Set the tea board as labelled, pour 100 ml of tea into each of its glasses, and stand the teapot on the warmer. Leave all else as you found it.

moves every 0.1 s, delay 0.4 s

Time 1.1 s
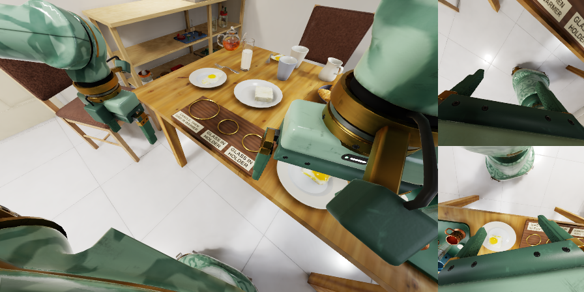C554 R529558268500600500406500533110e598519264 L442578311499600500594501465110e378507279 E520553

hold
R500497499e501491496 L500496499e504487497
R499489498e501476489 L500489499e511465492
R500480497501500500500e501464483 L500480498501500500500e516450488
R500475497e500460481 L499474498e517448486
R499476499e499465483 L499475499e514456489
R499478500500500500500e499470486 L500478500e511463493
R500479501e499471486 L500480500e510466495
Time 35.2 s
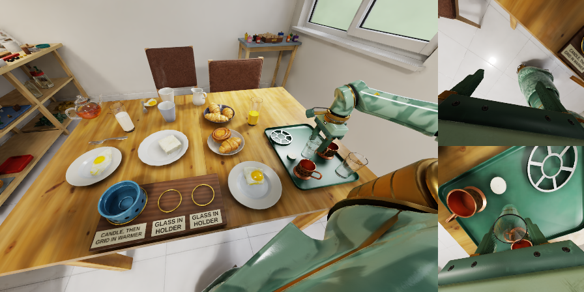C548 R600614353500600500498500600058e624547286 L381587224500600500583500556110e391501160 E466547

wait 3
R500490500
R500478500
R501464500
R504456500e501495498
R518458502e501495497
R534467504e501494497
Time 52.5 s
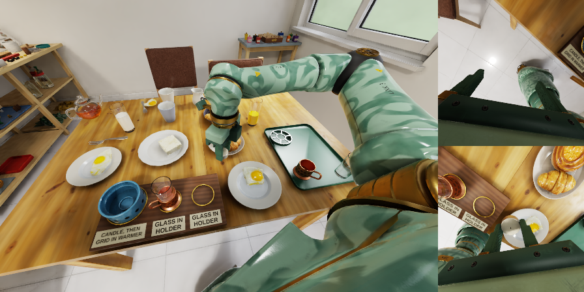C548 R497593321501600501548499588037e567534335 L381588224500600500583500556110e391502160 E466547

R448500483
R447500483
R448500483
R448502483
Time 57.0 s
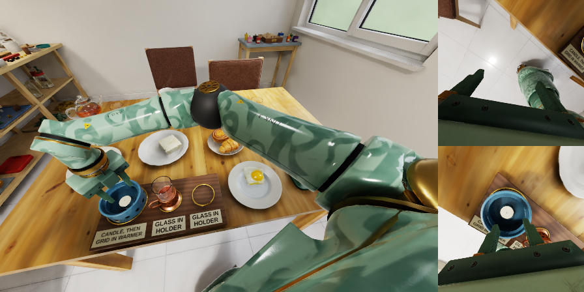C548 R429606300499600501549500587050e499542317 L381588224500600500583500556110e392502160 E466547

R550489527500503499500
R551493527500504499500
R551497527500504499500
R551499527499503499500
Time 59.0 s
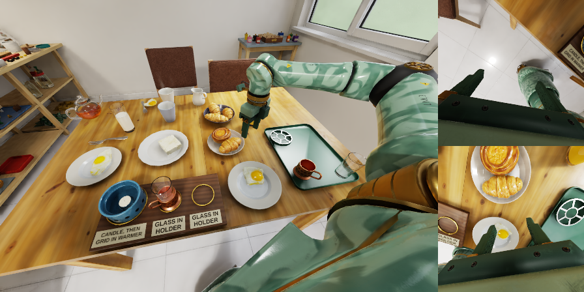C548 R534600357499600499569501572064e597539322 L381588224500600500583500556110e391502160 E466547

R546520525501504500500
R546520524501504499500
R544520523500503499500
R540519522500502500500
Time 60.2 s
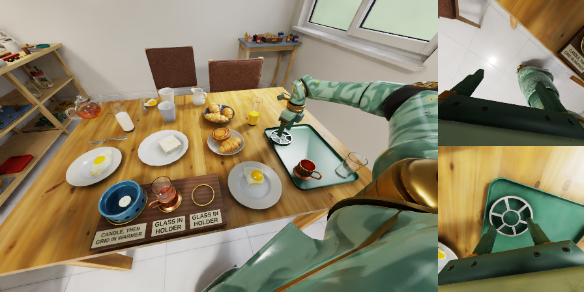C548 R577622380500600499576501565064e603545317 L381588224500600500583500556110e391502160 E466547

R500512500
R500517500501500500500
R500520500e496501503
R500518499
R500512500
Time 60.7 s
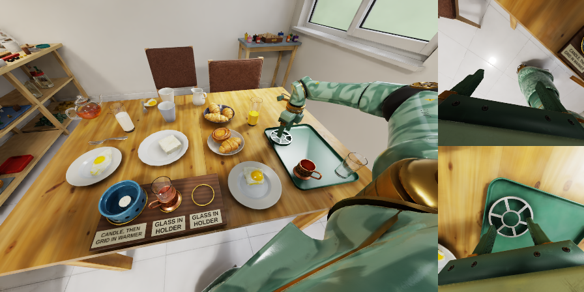C548 R577623380500600499576501565064e603545317 L381588224500600500583500556110e391502160 E466547

R501506500
hold
R500500499500499500500
R500500499500499500476
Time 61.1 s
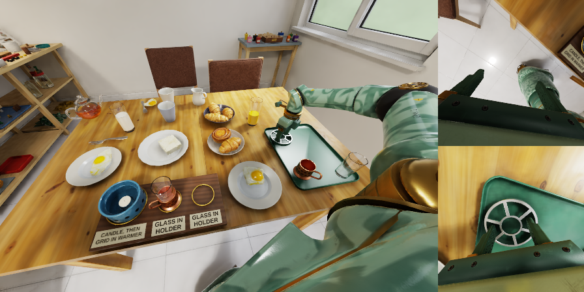C548 R577631380500600500576500565064e601546318 L381587224500600500583500556110e392501160 E466547

hold
hold
hold
hold
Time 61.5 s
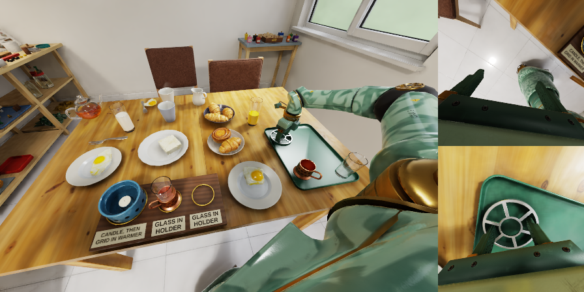C548 R577632380500600500575500566063e601547319 L381587224500600500583500556110e392501160 E466547

R500499500500500500493
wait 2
R500490499
R498479498
R487472492
R473470485
R464472480
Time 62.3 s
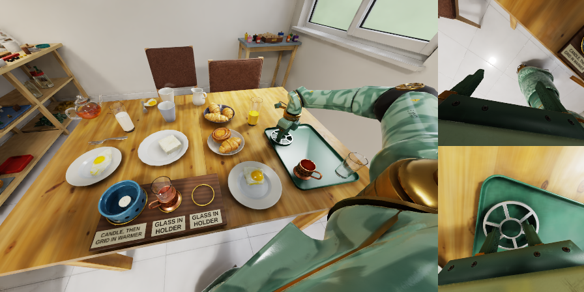C548 R577632380500600500575500566046e601546318 L381587224500600500583500556110e391501160 E466547

R459475478
R457475477
R457476476
R457476476
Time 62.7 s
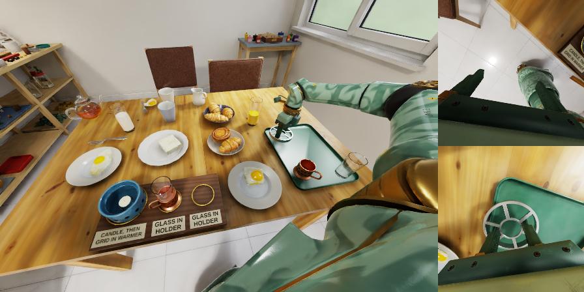C548 R569620376500600501575500566046e604544316 L381587224500600500583500556110e391501160 E466547

R456476476
R456476476e484491513
R457477476
R456478476
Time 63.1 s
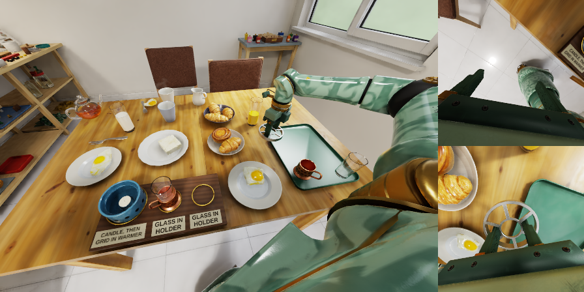C548 R553611367500600501575499566046e603542317 L381587224500600500583500556110e391501160 E466547

R455481476
R454486475
R453490474
R453494474
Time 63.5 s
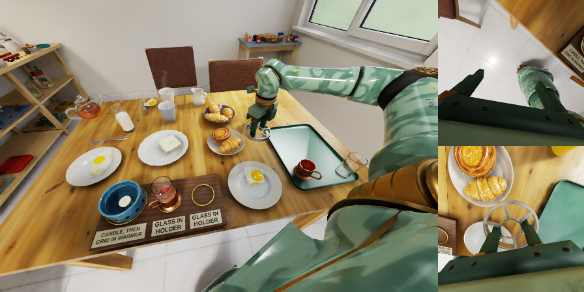C548 R532600356500600501575499566046e595538323 L381588224500600500583500556110e391501160 E466547

R453497474e459495516
R452499474e457495514
R452500474
R452500474
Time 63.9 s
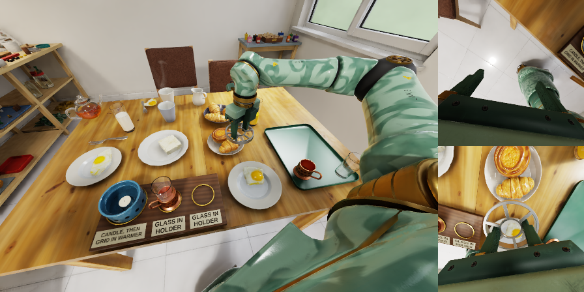C548 R515595347500600501575499566046e585536329 L381588224500600500583500556110e391501160 E466547

R453499474
R453499474
R452500474
R452500474
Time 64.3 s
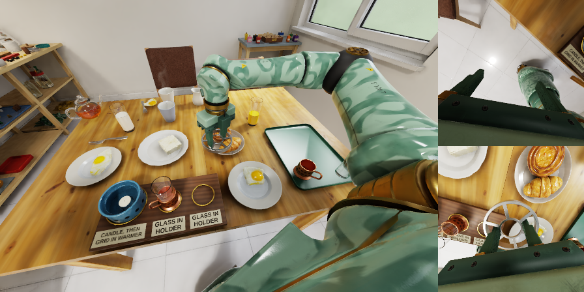C548 R495594335500600501575499566046e567535335 L381587224500600499583500556110e392501160 E466547

R452499474
R453499475
R453499475
R453500474
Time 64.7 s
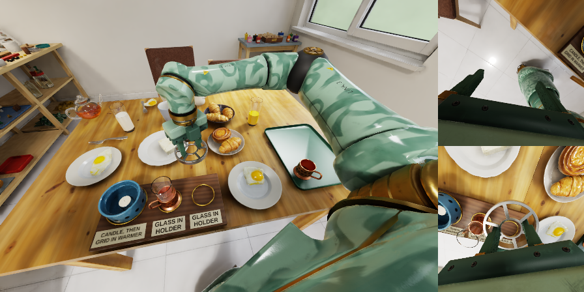C548 R471594323500600500575499566046e539535335 L381587224500600499583500556110e392501160 E466547

R452501474
R452504475
R454508476499500500500
R458515478
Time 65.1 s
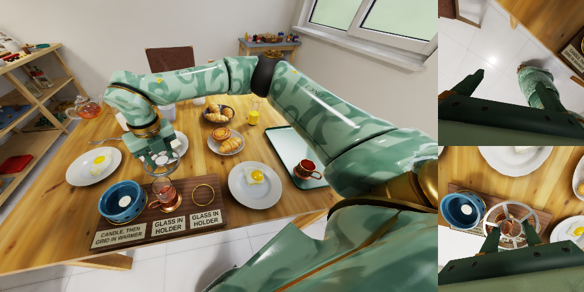C548 R454594313500600501575499566046e523535331 L381587224500600499583500556110e392501160 E466547

R463520481500500501500
R476521488
R488519495
R496511500
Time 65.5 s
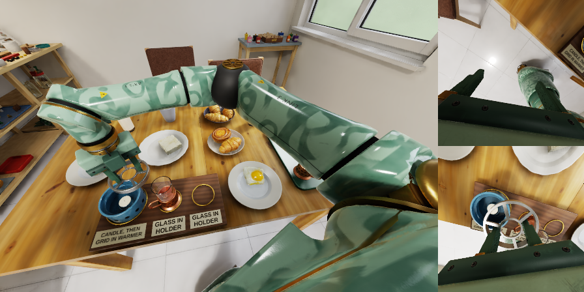C548 R433596302501600500576499566046e503537320 L381587224500600499583500556110e392501160 E466547

hold
hold
hold
hold
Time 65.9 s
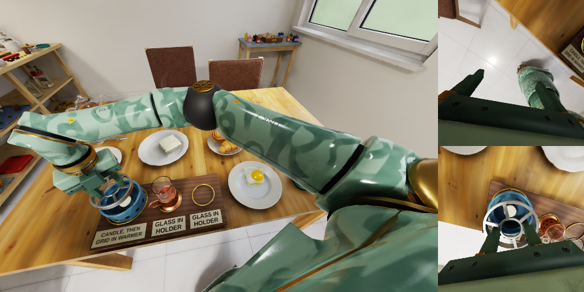C548 R422605296500600500576500566046e493543310 L381587224500600500583500556110e392501160 E466547

hold
R501499501
hold
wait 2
R500508500
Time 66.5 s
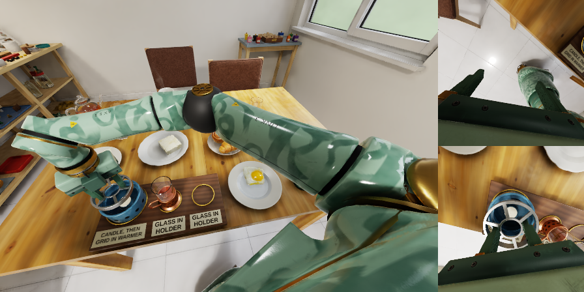C548 R422606296500600500575500566046e493543310 L381587224500600500583500556110e392501160 E466547

R500517500
R500522500
R500522500501500501500
R500517500
R500512500500500500514
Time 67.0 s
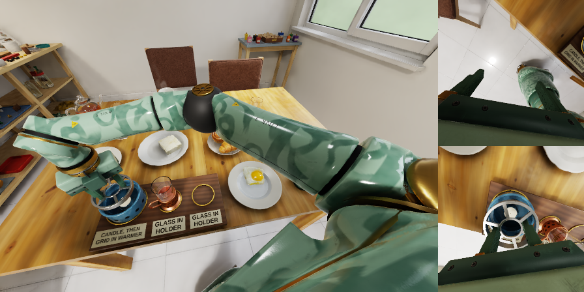C548 R422607296500600500575500566046e492544310 L381587224500600500583500556110e392501160 E466547

hold
hold
hold
hold
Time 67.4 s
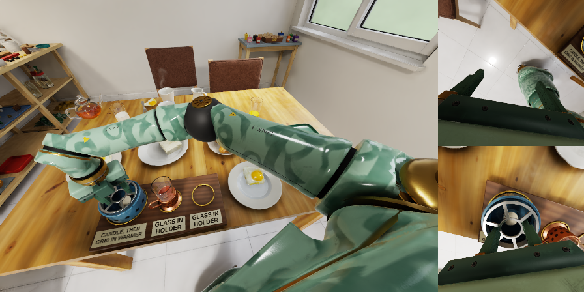C548 R422617296500600501575500566046e492550309 L381587224500600500583500556110e392501160 E466547

hold
R501489500
R503478500
R512468503
R523464508
